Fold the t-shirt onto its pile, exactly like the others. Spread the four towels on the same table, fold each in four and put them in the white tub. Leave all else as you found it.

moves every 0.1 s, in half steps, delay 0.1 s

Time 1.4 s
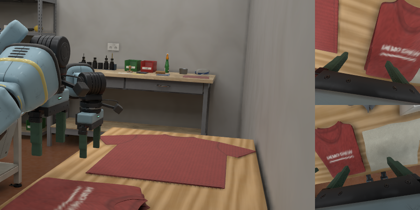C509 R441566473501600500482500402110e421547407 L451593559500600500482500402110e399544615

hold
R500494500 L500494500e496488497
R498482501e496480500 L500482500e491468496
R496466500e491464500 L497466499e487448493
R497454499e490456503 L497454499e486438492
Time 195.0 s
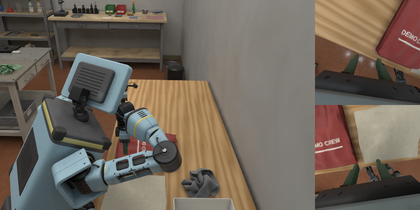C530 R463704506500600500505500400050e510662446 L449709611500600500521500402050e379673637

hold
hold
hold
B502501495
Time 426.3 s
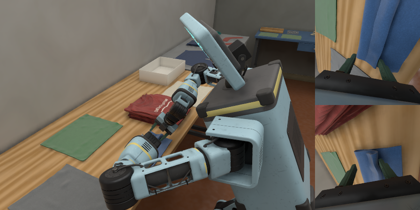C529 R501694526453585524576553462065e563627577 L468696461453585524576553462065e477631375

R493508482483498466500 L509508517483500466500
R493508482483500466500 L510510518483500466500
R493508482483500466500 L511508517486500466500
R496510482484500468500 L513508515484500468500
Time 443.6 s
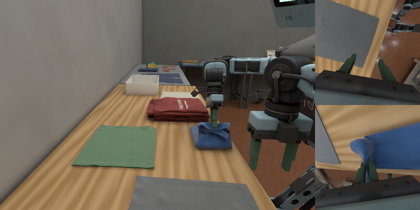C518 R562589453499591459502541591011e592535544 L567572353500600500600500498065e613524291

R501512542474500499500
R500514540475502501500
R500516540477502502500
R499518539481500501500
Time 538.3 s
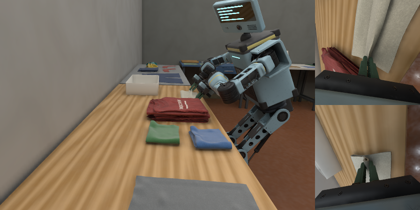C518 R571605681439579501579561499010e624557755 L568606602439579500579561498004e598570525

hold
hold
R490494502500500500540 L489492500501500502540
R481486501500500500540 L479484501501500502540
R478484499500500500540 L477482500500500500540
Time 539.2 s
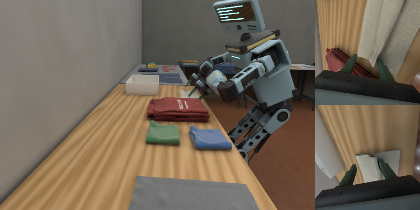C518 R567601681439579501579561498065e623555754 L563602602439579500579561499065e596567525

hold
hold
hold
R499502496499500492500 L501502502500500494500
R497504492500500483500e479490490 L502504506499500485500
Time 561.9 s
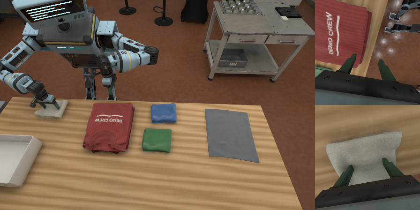C553 R306739422493600500400493504085e241681455 L424703432500600500504500600064e488665472

hold
hold
R500482500502504499500 L496500495
R500462500501508497500 L490500491
R499454498499512498500 L481500486
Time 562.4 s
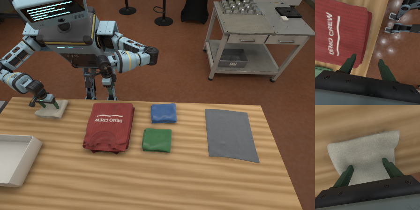C553 R306736422493600501400493507085e241681455 L423703431500600500504500600064e487665471

R499454498499518498500 L477500479
R501460493499528496500 L467502472
R501468487499532496500 L463504472
R501482491502520499500 L475504482
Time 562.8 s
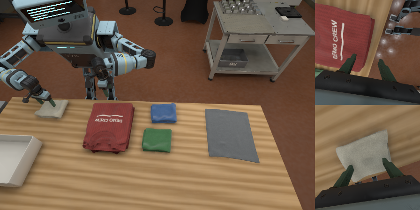C553 R306727421496600500403496524085e240677455 L417703426500600500504500600064e483666465

R501494497500506500500
hold
R500500500500500500500 L500500500498502501500
hold
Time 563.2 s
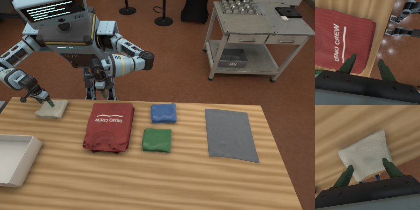C553 R307725420496600501404496529085e240676454 L415703425500600500505500600064e480667461

L500500500500500500500
R499500498500502500468 L497500499500500500488
R500490489499516498500 L478504483
R502480478499530498500 L456508466
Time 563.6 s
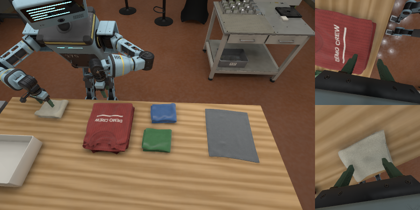C553 R306725420496600501405496531075e240676454 L414703424500600500505500600052e480667461

R503480469499536498500 L445510459
R502482467499538498500 L444510458
R502482467499538498500 L444512458
R502484467499536498500 L445512459
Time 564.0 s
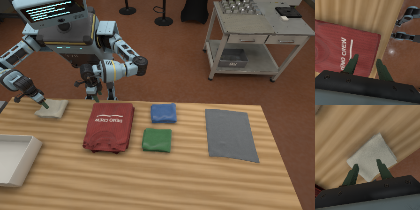C553 R307720413498600501418498557053e242675452 L402706415500600500505500600052e470668451

R503486469499536498500 L450510462
R503486471497536499500 L453508463e455496468
R502486473497538499500e510488492 L456508466
R501486476500538500500 L457508468
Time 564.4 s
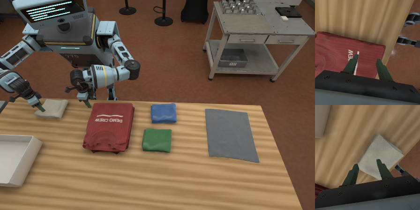C553 R307717406500600501437499577053e245674450 L391708407500600500505500600052e459669443

R501486476500536500500 L459508467
R501488476500536500500 L461510466
R500488474498536501500 L461508468
R501490476498536501500 L461508468
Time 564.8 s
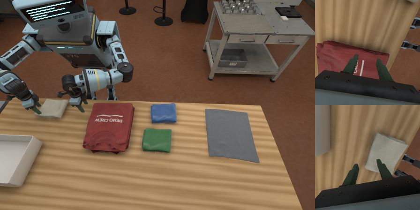C553 R307714401500600501461499592053e248672448 L382710400500600500505500600052e449669438

R501490476500538500500 L461508468
R501492476500536500500 L464508469
R502494478500534500500 L467506472
R501494480500530500500 L471506477
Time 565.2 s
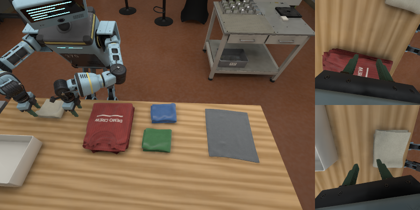C553 R308712395500600501488499599053e251671446 L373712393500600500505500600052e439669434

R500496485500522500500 L478504483
R500498489498516501500 L487504488
L493502494
R501498497500502500500
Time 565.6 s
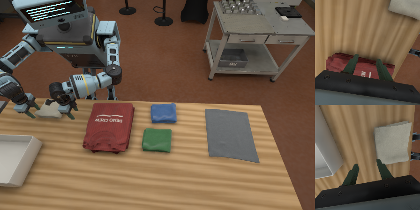C553 R308712392500600500505500600053e253670445 L369713390500600500505500600052e433669432

L500500500
R500500500
hold
hold
B500502500
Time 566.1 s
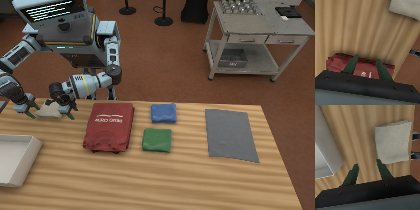C553 R308711392500600500505500600053e253670445 L369713389500600500505500600052e432669432

B500504500
B500505500
B501506500
B501507500
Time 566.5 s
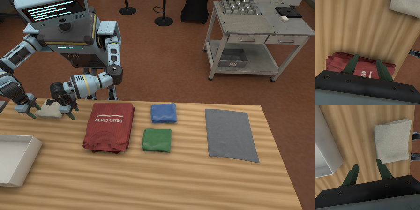C553 R310711392500600500505500600053e255670445 L371713389500600500505500600052e434669432

B500509500
B500510500
B501511500
B501513500
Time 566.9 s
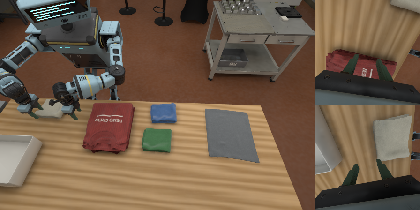C553 R314711392500600500505500600053e258670445 L375713389500600500505500600052e438669432

B501514500
B501515500
B501516500
B501518500
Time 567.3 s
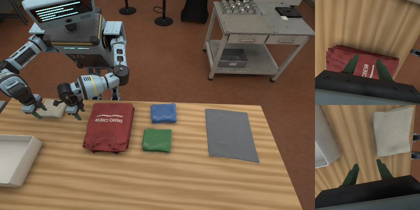C553 R320711391500600500505500600053e264670444 L381713388500600500505500600052e444669431

B501519500
B501520500
B501521500
B501522500
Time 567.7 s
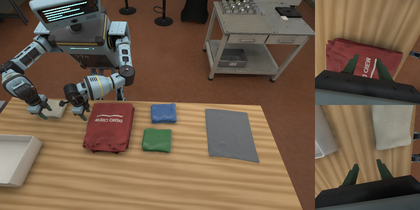C553 R329712390500600500505500600053e273670443 L390713387500600500505500600052e452669430

B501524500
B501525501
B501526501
B501526500
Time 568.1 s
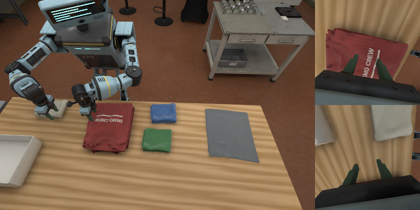C553 R340711389500600500505500600053e283670442 L401713386500600500505500600052e463669429

B502527500
B502529500
B502530500
B502530500
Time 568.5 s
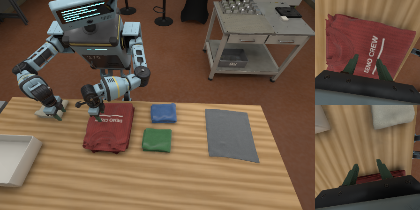C553 R352712388500600500505500600053e296670441 L413713385500600500505500600052e475669428

B501531500
B501532500
B502533500
B502534500
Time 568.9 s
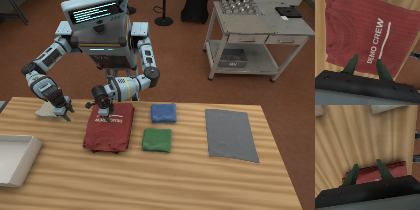C553 R366711386500600500505500600053e309670439 L427713384500600500505500600052e489669427

B502535500
B502536500
B502536501
B502536501
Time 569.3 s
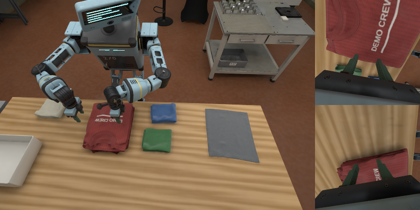C553 R382711385500600500505500600053e325670438 L443713382500600500505500600052e504669425

B502537500
B502538500
B502538500
B502538500
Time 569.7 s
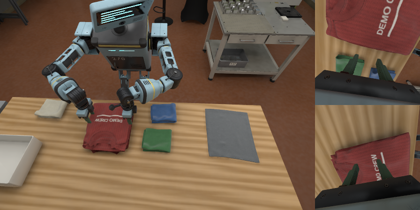C553 R398712383500600500504500600053e342670436 L460713380500600500505500600052e521669424

B502539500
B502539500
B502540500
B502540500
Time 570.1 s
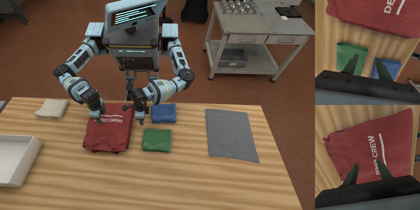C553 R416712381500600500504500600053e359670434 L477713379500600500505500600052e538669422

B502540500
B502540501
B502540501
B503541500
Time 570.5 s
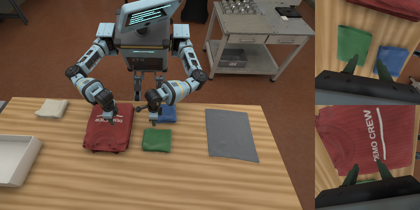C553 R434712380500600500504500600053e377670432 L495713377500600500505500600052e556669420

B503541500
B502540500
B502540500
B502540500
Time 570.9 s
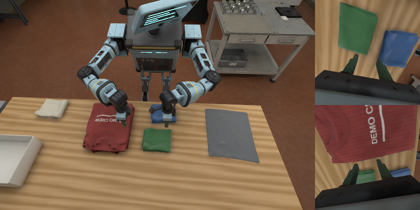C553 R452712378500600500504500600053e395670430 L513713375500600500505500600052e574669419

B502540500
B502540500
B502540500
B502540500
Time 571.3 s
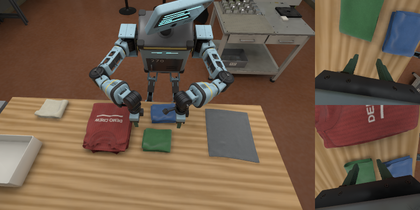C553 R470712376500600500504500600053e413670429 L531713373500600500505500600052e592669417

B502539501
B502539501
B502539500
B502538500
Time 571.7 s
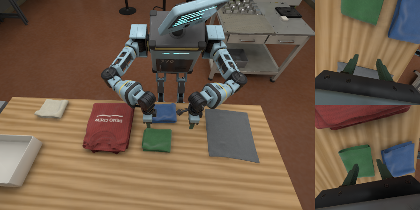C553 R487712374500600500504500600053e430670427 L549713372500600500505500600052e610669415

B502537500
B502537500
B502536500
B502536500
